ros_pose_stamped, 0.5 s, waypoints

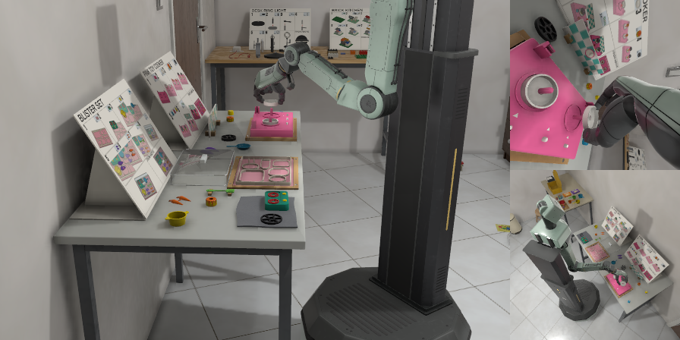R 143 -507 101, -45 -40 -80, 66 -75 0, 32, tips 19 22 148, 19 91 150, 8 54 76, -14 52 67. Base. Camera 1319 1229 601, -50 -79 -35, -84 54 -1
pose: {position: {x: 0.1425, y: -0.5074, z: 0.1015}, orientation: {x: 0.889, y: 0.333, z: -0.295, w: 0.112}}
gripper: {position: 0.0315}
thumb: {thumb_x: 0.0192, thumb_y: 0.0218, thumb_z: 0.1485}
index: {index_x: 0.0191, index_y: 0.0907, index_z: 0.1498}
middle: {middle_x: 0.0083, middle_y: 0.0541, middle_z: 0.0757}
ring: {ring_x: -0.0142, ring_y: 0.0522, ring_z: 0.0672}
base: {forward: 0.0000, left: 0.0000, turn_left: 0.000}

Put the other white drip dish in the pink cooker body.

pose: {position: {x: 0.1416, y: -0.5068, z: 0.0897}, orientation: {x: 0.889, y: 0.333, z: -0.295, w: 0.111}}
gripper: {position: 0.0156}
thumb: {thumb_x: 0.0204, thumb_y: 0.0323, thumb_z: 0.1475}
index: {index_x: 0.0207, index_y: 0.0800, index_z: 0.1491}
middle: {middle_x: 0.0083, middle_y: 0.0534, middle_z: 0.0763}
ring: {ring_x: -0.0143, ring_y: 0.0523, ring_z: 0.0673}
